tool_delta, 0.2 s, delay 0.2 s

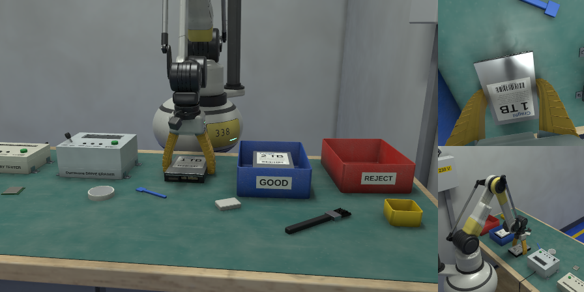R -79 385 1020, 1 100 9, -99 0 11, 98. Camera 1249, 0 29 96, 100 0 0

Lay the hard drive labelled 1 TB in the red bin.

R496493454500500500487
